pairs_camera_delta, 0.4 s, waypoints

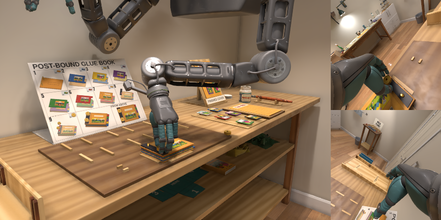R -330 -300 781, 0 97 24, -69 17 -71, 96, tips 15 -12 123, 21 106 124, 4 106 125, -13 107 122. L -13 100 749, 0 97 25, -38 -23 90, 34, tips 15 -22 124, 23 -71 125, 7 -71 125, -10 -41 66. Base. Camera 333, 0 -97 -24

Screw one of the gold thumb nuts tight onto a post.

R: position x=+0 y=+0 z=+0 | L: position x=+0 y=+0 z=+1 grip=-8 thumb thumb_x=+0 thumb_y=-4 thumb_z=+0 index index_x=+0 index_y=+4 index_z=+0 middle middle_x=-1 middle_y=+4 middle_z=+0 ring ring_x=+0 ring_y=+0 ring_z=+0
